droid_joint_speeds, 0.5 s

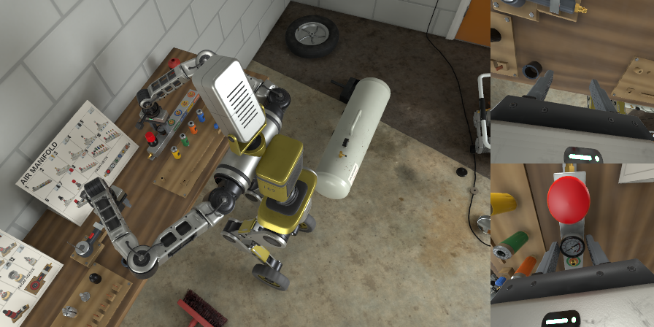R joints 110 6 -125 66 -57 71 128, 530 -43 869, 0 0 -100, 98 18 0, 51. L joints 122 73 -110 104 101 -98 30, 399 375 957, 0 0 -100, 0 -100 0, 70. Torso joints 316. Base. Camera -395 591 2234, 32 -40 -86, -88 -46 -12

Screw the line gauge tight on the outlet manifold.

[-0.14, 0.09, 0.28, 0.00, -0.28, 0.14, -2.11, 0.54, 0.00, 0.00, 0.00, 0.00, 0.00, 0.00, 0.00, 0.37, 0.000, 0.000, 0.000, 0.000]
